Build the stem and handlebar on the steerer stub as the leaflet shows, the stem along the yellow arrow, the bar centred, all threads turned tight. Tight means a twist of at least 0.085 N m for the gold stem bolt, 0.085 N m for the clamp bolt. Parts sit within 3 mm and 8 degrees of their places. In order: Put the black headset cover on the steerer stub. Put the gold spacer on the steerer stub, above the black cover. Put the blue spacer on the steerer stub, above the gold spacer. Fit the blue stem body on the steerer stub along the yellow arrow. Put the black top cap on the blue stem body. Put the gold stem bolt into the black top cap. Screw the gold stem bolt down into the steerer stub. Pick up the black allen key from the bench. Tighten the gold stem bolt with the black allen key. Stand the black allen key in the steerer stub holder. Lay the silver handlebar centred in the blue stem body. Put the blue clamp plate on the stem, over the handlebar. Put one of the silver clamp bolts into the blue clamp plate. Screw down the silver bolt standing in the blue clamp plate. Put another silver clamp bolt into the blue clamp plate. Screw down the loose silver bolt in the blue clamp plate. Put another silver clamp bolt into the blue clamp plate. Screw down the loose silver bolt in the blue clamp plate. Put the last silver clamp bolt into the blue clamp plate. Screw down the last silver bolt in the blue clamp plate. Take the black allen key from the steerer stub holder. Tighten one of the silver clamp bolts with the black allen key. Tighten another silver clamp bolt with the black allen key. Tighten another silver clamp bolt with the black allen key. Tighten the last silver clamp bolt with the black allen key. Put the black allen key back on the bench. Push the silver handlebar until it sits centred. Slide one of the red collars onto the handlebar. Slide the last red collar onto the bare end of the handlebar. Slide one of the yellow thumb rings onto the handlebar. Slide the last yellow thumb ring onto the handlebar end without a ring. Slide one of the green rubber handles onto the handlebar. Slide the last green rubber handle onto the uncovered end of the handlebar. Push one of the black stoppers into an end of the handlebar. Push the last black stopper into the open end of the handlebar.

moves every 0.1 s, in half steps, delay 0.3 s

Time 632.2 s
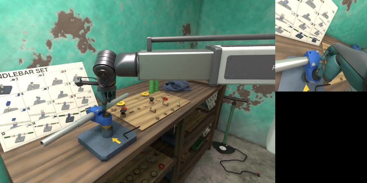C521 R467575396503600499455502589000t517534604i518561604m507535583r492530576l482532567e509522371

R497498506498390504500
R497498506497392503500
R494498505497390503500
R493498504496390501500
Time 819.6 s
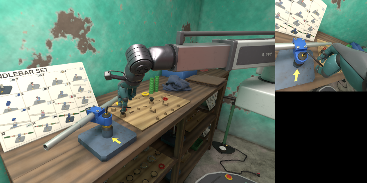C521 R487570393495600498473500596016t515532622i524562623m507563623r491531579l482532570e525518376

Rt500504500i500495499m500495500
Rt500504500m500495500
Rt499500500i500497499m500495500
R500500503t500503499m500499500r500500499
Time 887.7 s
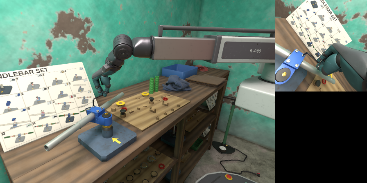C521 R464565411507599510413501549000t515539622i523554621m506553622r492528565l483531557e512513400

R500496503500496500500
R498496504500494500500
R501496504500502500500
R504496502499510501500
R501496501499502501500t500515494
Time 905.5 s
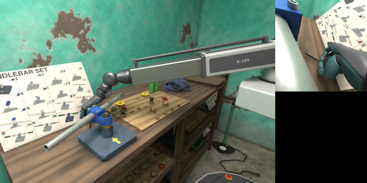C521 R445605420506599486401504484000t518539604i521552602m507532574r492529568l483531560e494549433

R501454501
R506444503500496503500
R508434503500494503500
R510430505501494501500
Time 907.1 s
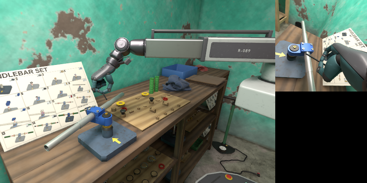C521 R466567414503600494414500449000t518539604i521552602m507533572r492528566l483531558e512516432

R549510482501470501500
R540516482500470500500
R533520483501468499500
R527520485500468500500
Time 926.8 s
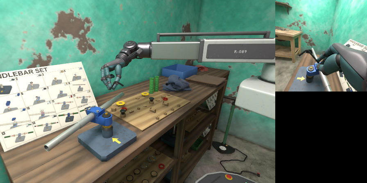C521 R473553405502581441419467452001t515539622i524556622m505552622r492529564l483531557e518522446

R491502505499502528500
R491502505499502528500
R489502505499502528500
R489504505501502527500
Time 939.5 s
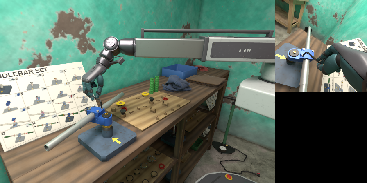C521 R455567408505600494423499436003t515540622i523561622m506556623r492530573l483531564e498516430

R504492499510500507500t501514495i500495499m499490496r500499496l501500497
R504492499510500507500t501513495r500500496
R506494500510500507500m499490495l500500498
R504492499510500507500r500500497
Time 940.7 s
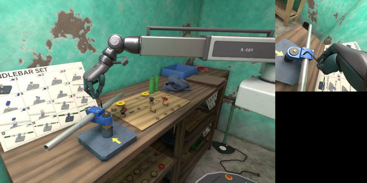C521 R457565408496600506421501439000t515541622i523558622m505556623r492528564l483531556e504514424

R515500508500530500500
R515500508500530500500
R514498506500530500500
R515498505500528500500
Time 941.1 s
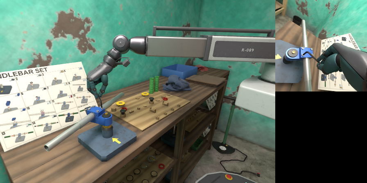C521 R460565409498600507409501459000t515541622i523558622m505556623r492528564l483531556e510514421

R515500505500528500500
R515500505501530501500
R516498502501530501500
R516498502501530499500
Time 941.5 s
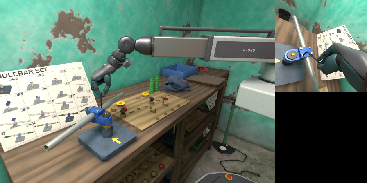C521 R463565410500600507402501480000t515541622i523557622m505556623r492528564l483531556e515514417

R516500502500530497500
R517500501500530500500
R516500499500530500500
R516500499500530500500
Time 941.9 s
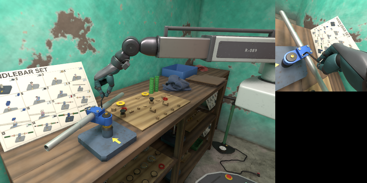C521 R467565410502600507400501503000t515541622i523557622m505556623r492528564l483531556e519513411

R514500498501530499500m500489495
R516500496501530499500
R514498495500528500500
R514500495500528500500
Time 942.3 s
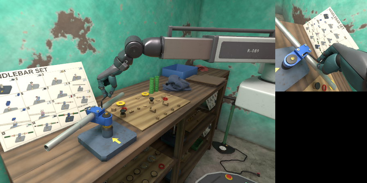C521 R470565410503600507404501526000t515541622i523557622m505556623r492528564l483531556e522514405

R514500495500530500500
R513500493500530497500
R514500492500530497500
R513500491500530500500
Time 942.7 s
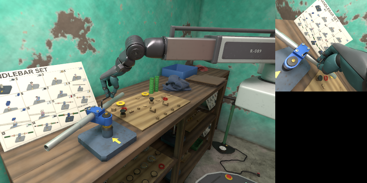C521 R473565408504600507412501547000t514541622i523557622m505556623r492528564l483531556e523514399

R513500491500530500500
R510500490500530497500
R510502490500530497500
R509500489500530500500
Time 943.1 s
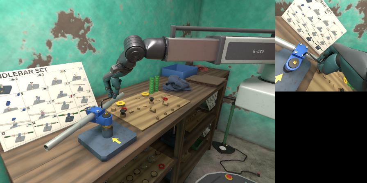C521 R476565406506600506425500566000t514541622i523557622m505556623r492528564l483531556e522513393

R510500488500530500500
R509502489499526499500
R504502493499516499500
Rt502512495i499497499m500488494
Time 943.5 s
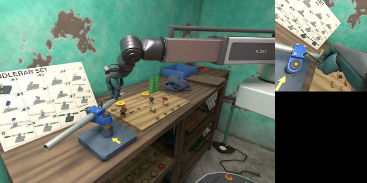C521 R478565403507600505442500582000t514541622i523557622m505556623r492528564l483531556e519514386

hold
hold
R497500503499490499500
R496500507499482499500
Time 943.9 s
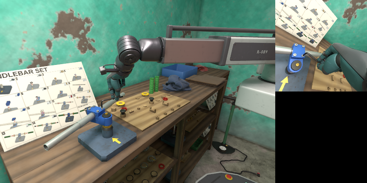C521 R479565402507600504448500586000t514541622i523557622m506556623r492528564l483531556e517514385

R493500510499478499500
R491500511499476499500
R494500511500478500500
R494500511499480501500
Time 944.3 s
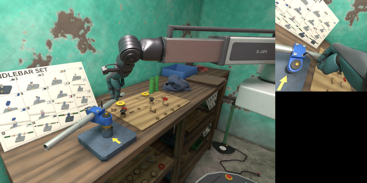C521 R478565403508600505439501580000t514541622i523557622m506555623r492528564l483531556e519513387

R495498510499484501500
R497496506500490500500
R501496501500502500500
R503498500500510500500
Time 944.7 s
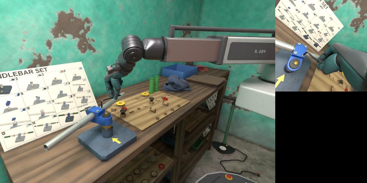C521 R477565405507600505428501570001t515541622i523557622m506555623r492528564l483531556e521513391

R501498501500502500500
R498496504500492500500
R498496504500498500500
R501496501500506500500
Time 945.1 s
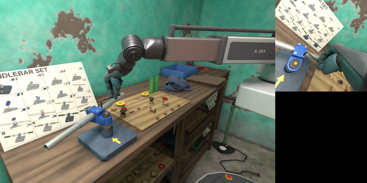C521 R477564405507600506429501571001t515541622i523557622m506555623r492528564l483531556e520513391

R503496503499504501500
R501498504499498501500
hold
hold
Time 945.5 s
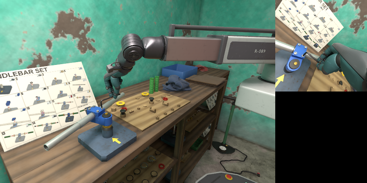C521 R477564405507600505429501571001t515541622i523557622m506555623r492528564l483531556e520512391

R500492503
R500486503
R501486504
R503488503
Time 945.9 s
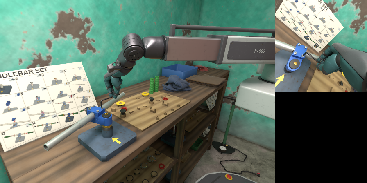C521 R476563405507600505428501570001t515541622i523557622m506555623r492528564l483531556e521512391

hold
hold
hold
R493492504500494500500
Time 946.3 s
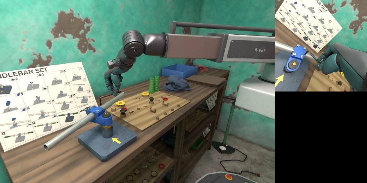C521 R477561405507600505429501570000t516540622i523558622m506554622r492528564l483531556e521510391

R486484505500484500500
R479488506497476500500t499513494m499491495
R473496506497472500500
R470500506499470501500
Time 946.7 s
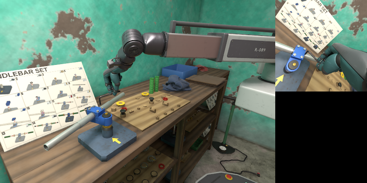C521 R476560405507600506426501567000t516540622i523558622m506554622r492528564l483531556e521510391

R470500506499468501500
R473500506499468501500
R473500509497468503500
R471500508497468503500
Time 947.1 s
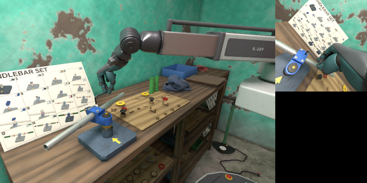C521 R469559406505600506412502547000t516540622i523558622m505553622r492528564l483531556e517508397

R471498508499468501500
R473500506497468500500t498513495m500492496
R473502506496470501500
R479512506497476503500
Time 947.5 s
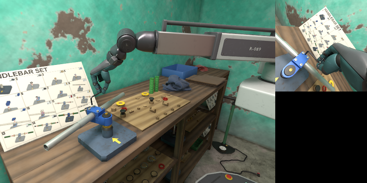C521 R462559407503600506403502524000t516540622i523558622m505553622r492528564l483531556e514509404

R487518504499484501500
R494514503
hold
hold
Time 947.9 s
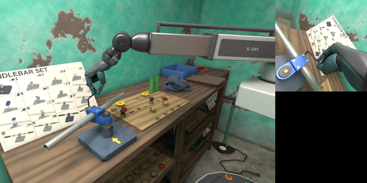C521 R457562407502600505400502505001t515540622i523558622m506554622r492528564l483531556e510511409

hold
hold
R501502504496498501500
R503502503493496501500
hold
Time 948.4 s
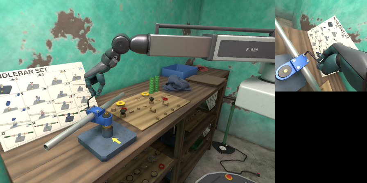C521 R457562407502600505400501505001t515540622i523558622m506554622r492528564l483531556e510511409

R501500504499498499500
R500500503
hold
hold
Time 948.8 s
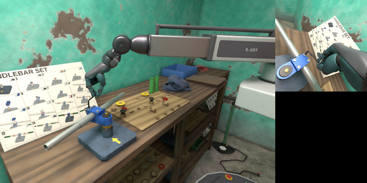C521 R457563407501600502400501503001t515540622i523558622m506554622r492528564l483531556e510512411

hold
R501500504496500501500
R503500506494498503500
R501502504494496503500t497513494m500493496
R500502506494496503500
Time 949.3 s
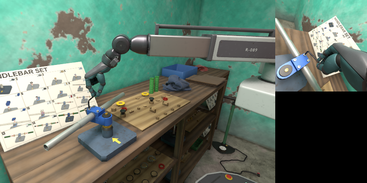C521 R457563407502600501400502503001t515540622i523558622m506554622r492528564l483531556e510512412

hold
R501498504499500501500
hold
R500502503
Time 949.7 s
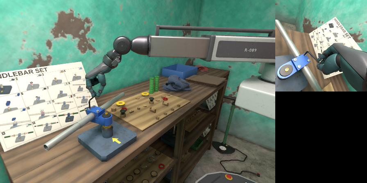C521 R457564408500600497400500500001t515541622i523558622m507555622r492528564l483531556e511513414

R498502504500496500500
R498502504
R501500501499502501500
R504500502499508501500
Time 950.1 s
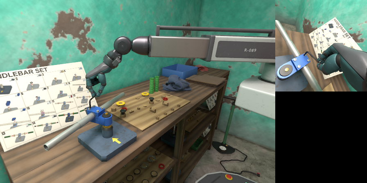C521 R457564408499600497400499500001t515541622i523558622m507555622r492528564l483531556e511513414

R503500503500502500500t499512495m499491496
R497502503500494500500
R497502503500496500500
R501500504500502500500
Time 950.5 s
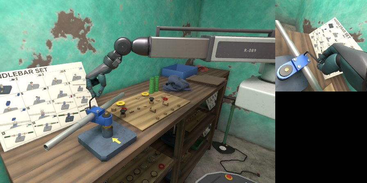C521 R457564408499600497400499501001t514541622i523558622m507555622r492528564l483531556e511514414

R503500503
hold
hold
hold
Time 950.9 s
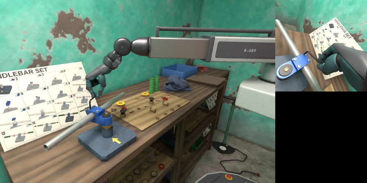C521 R457565408499600497400499500001t515541622i523558622m507555622r492528564l483531556e511514414

R500496503
R500492503
R501490501
R501492501
R500494503
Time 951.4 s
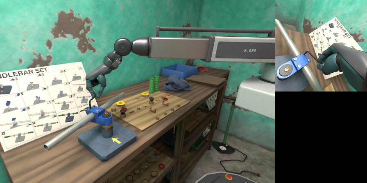C521 R457564408499600497400499500001t515541622i523558622m507555622r492528564l483531556e511514414

hold
hold
hold
R501500504500504500500
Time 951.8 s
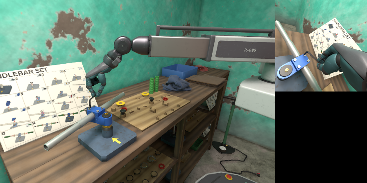C521 R457563408499600497400499500001t515541622i523558622m507555622r492528564l483531556e511513414

R501500504501508501500
R500500503501510501500
R500500503501510501500
hold
Rt500512495i500497499m498490495
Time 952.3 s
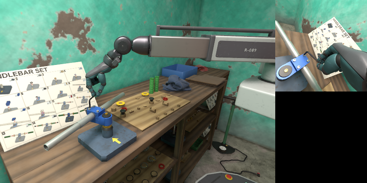C521 R457563408499600498400499503001t515541622i523558622m507555622r492528564l483531556e511513413

hold
hold
R501498501501500499500
hold
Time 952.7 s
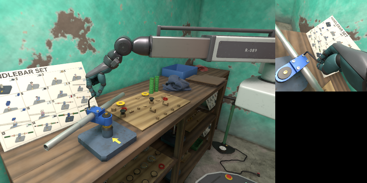C521 R457563408498600499400498508001t515541622i523558622m507554622r492528564l483531556e512513412

R500500500501502499500
R501502501
hold
R501500504
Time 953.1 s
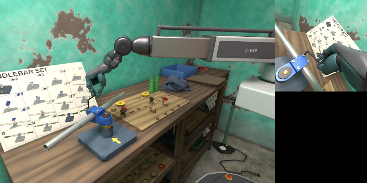C521 R457563408499600500400499508001t515541622i523558622m506554622r492528564l483531556e511513411

R500500503
hold
hold
hold
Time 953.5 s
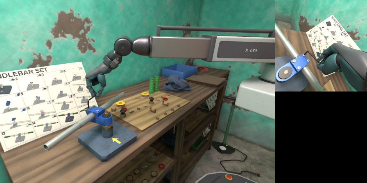C521 R457564408499600500400499508001t515541622i523558622m506554622r492528564l483531556e511513411

hold
R503500503
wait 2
R503500503
hold
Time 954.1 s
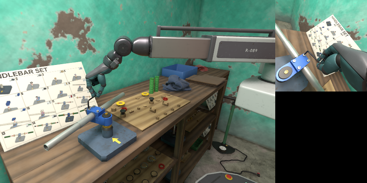C521 R458564408499600500400499508001t515541622i523558622m506554622r492528564l483531556e512513411

Rt498512495
hold
R503500503
hold
hold
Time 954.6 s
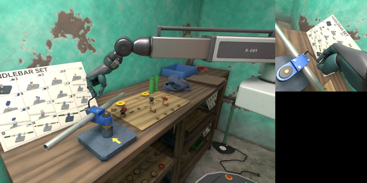C521 R458564408499600500400499508001t515541622i523558622m506554622r492528564l483531556e512514411

hold
hold
R497498503501496499500
R494496503504492496500
R494498503503492497500
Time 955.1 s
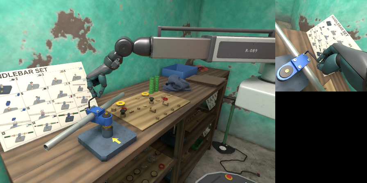C521 R458564408499600500400499508001t515541622i523558622m506554622r492528564l483531556e512514411

R496500504500492500500
R501500504499500499500
R504500502500506500500
R501500501500502500500
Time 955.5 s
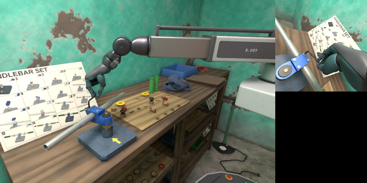C521 R457564408501600502400501503001t515541622i523558622m506554622r492528564l483531556e510513411

R498500504500494500500
R498500504500496500500
R501500501500502500500
R501500501
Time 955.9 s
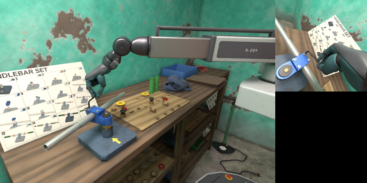C521 R457565408501600502400501503001t515541622i523558622m506554622r492528564l483531556e510513411

hold
hold
R507500502500512500500
R514500498500526500500
R516498496500530500500
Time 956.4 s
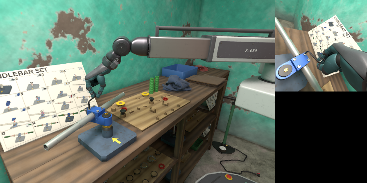C521 R457565408501600502400501504001t515541622i523558622m506554622r492528564l483531556e510513411

R516498496500530500500
R514500495500530500500
R514500495500530500500
R513498493500530500500
